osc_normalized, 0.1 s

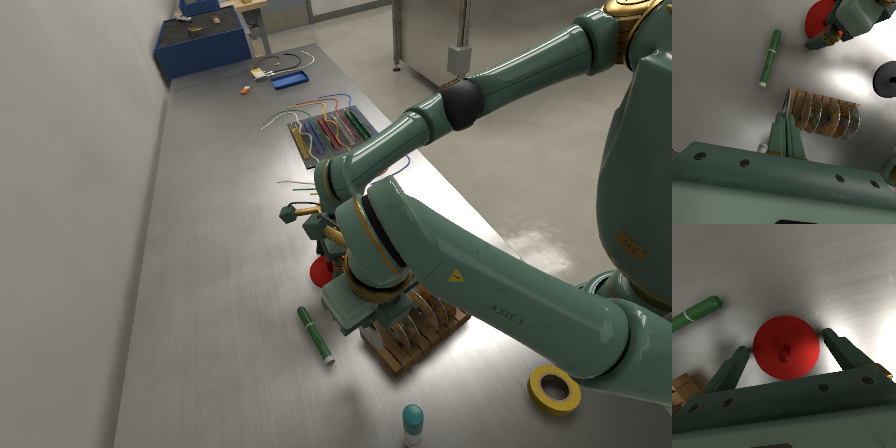R 685 -117 15, 26 4 -97, 14 -99 -1, 104. L 642 90 144, 12 -23 -97, -90 -43 -1, 0. Camera 663 347 560, -2 -73 -68, -98 16 -14

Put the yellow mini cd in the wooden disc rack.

[-0.001, -0.002, 0.026, 0.000, 0.000, 0.000, -0.89, -0.006, 0.000, -0.010, 0.000, 0.000, 0.000, 1.00]
